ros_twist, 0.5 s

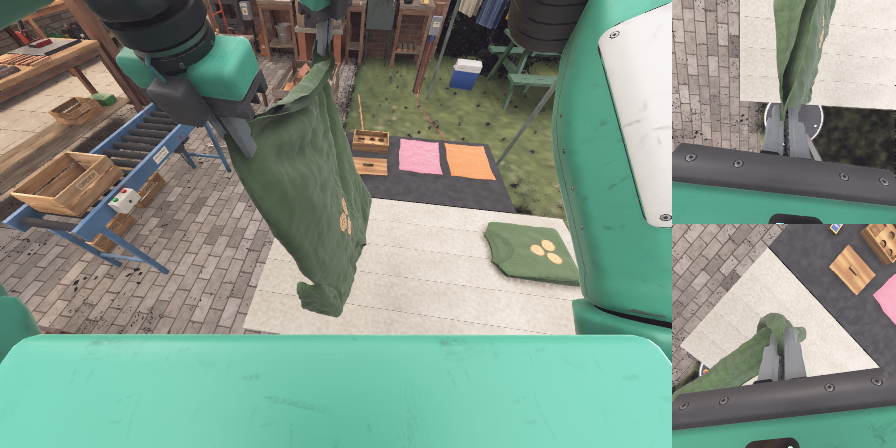R 781 35 726, 28 11 -95, 71 -69 13, 3. L 397 130 730, 25 -7 -97, -25 -97 0, 3. Base. Head 0 54. Camera 136 6 915, 58 0 -81, 0 -100 0

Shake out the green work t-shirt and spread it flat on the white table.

right_twist: {linear: {x: -0.003, y: 0.000, z: 0.002}, angular: {x: -0.01, y: 0.00, z: 0.00}}
right_gripper: {position: 0.000}
left_twist: {linear: {x: -0.004, y: 0.000, z: 0.001}, angular: {x: 0.00, y: 0.00, z: 0.00}}
left_gripper: {position: 0.000}
cmd_vel: {linear: {x: 0.086, y: 0.155}, angular: {z: 0.207}}
head: {pan: 0.00, tilt: 0.00}
